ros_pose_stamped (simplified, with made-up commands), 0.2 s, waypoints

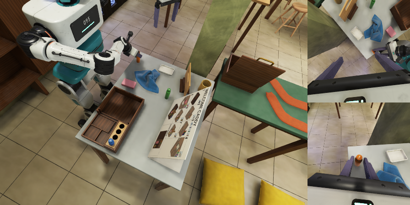R 304 256 77, 15 62 -77, 97 -24 0, 39. L 440 340 338, 0 0 -100, -50 -87 0, 128. Base. Camera 712 -567 935, -13 50 -86, 91 41 10
right_pose: {position: {x: 0.3043, y: 0.2558, z: 0.0773}, orientation: {x: -0.739, y: -0.581, z: -0.267, w: 0.211}}
right_gripper: {position: 0.0386}
left_pose: {position: {x: 0.4400, y: 0.3400, z: 0.3385}, orientation: {x: 0.966, y: -0.259, z: -0.001, w: 0.000}}
left_gripper: {position: 0.1280}
base: {forward: 0.0000, left: 0.0000, turn_left: 0.000}

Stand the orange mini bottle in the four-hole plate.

right_pose: {position: {x: 0.3044, y: 0.2559, z: 0.0774}, orientation: {x: -0.740, y: -0.581, z: -0.267, w: 0.210}}
right_gripper: {position: 0.0218}
